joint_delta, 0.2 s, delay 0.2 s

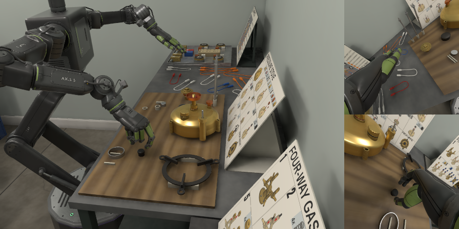R joints 65 100 -89 124 42 -47 69, 361 -459 62, 0 0 -100, 93 -37 0, 41, tips 15 19 125, 23 74 126, 6 75 125, -10 40 66, -22 39 59. L joints 82 49 -75 126 60 -85 64, 439 138 185, -5 1 -100, -98 19 5, 29, tips 55 -104 74, 27 -143 97, 5 -153 102, -17 -145 97, -40 -123 85. Torso joints 381. Base. Camera 492 -1297 601, -2 89 -46, 100 -1 -5

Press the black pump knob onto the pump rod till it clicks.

R491491487491475512521498t500501500i500500500m500498499r500500501l500500501 L500500500500500500500499t500500500i500500500r500500499l500500500 B500500500
